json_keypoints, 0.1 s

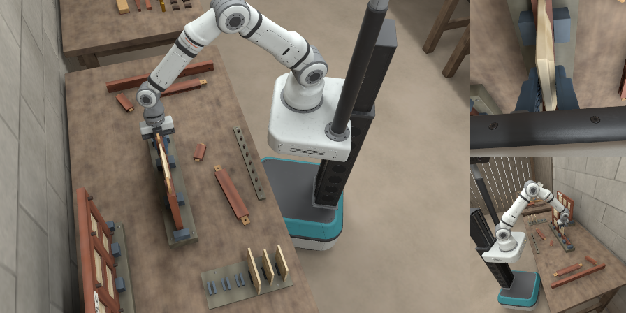R 528 321 149, -14 31 -94, -91 -42 0, 15. Base. Camera 138 1111 1334, 9 -56 -82, -99 -16 0
{"arm": {"points": [545.1, 283.4, 261.6, 544.2, 328.0, 148.8, 512.0, 313.1, 148.7]}, "base": [0.0, 0.0, 0.000]}

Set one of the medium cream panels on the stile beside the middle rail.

{"arm": {"points": [545.2, 283.4, 261.3, 550.2, 330.8, 148.5, 506.3, 310.4, 148.4]}, "base": [0.2, 0.0, 0.000]}
